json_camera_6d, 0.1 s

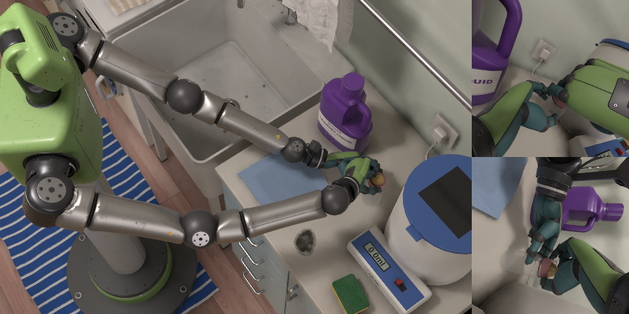R 372 61 1668, 79 23 57, -8 -89 46, 25, tips 14 18 124, 15 73 125, 6 44 66, -10 40 59, -21 40 54. L 359 75 1706, 59 80 -7, -79 56 -24, 43, tips 15 -33 124, 24 -91 125, 6 -89 125, -10 -43 56, -22 -41 51. Camera 2510, -5 -45 -89
{"right": {"position": [0.372, 0.061, 1.668], "rotation": [-0.609, 0.404, 0.682, -0.077, -0.886, 0.457], "gripper": 0.025, "thumb": [0.014, 0.018, 0.124], "index": [0.015, 0.073, 0.125], "middle": [0.006, 0.044, 0.066], "ring": [-0.010, 0.040, 0.059], "little": [-0.021, 0.040, 0.054]}, "left": {"position": [0.359, 0.075, 1.706], "rotation": [0.157, -0.200, -0.967, -0.789, 0.564, -0.244], "gripper": 0.043, "thumb": [0.015, -0.033, 0.124], "index": [0.024, -0.091, 0.125], "middle": [0.006, -0.089, 0.125], "ring": [-0.010, -0.043, 0.056], "little": [-0.022, -0.041, 0.051]}}

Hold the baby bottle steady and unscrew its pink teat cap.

{"right": {"position": [0.372, 0.059, 1.668], "rotation": [-0.598, 0.454, 0.660, -0.166, -0.876, 0.453], "gripper": 0.010, "thumb": [0.016, 0.035, 0.121], "index": [0.017, 0.056, 0.121], "middle": [0.006, 0.044, 0.064], "ring": [-0.010, 0.041, 0.058], "little": [-0.021, 0.040, 0.053]}, "left": {"position": [0.359, 0.076, 1.706], "rotation": [0.156, -0.200, -0.967, -0.790, 0.563, -0.244], "gripper": 0.028, "thumb": [0.018, -0.056, 0.115], "index": [0.023, -0.077, 0.125], "middle": [0.006, -0.078, 0.124], "ring": [-0.010, -0.042, 0.057], "little": [-0.021, -0.041, 0.051]}}
